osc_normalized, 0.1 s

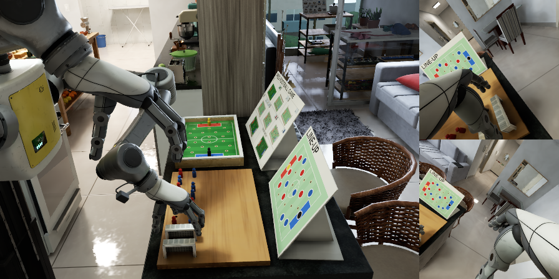R 519 -475 483, 0 0 -100, 100 0 0, 104, tips 9 -10 133, 25 112 135, 7 113 135, -11 113 131. L 524 -225 105, 0 0 -100, -100 -1 0, 95, tips 10 5 134, 26 -107 136, 7 -107 136, -11 -44 71. Base. Camera 642 -943 730, -2 89 -45, 100 0 -5

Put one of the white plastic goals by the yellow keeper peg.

[0.000, 0.000, 0.000, 0.000, 0.000, 0.000, -1.00, 0.000, 0.000, 0.000, 0.000, 0.000, 0.000, 0.000, 0.000, 0.000, 0.000, 0.000, 0.000, 0.001, 0.007, 0.000, 0.000, 0.000, 0.000, -0.84, 0.000, 0.000, 0.000, 0.000, 0.000, 0.000, 0.000, 0.000, 0.000, 0.000, 0.000, 0.000, 0.000, 0.000, 0.000]
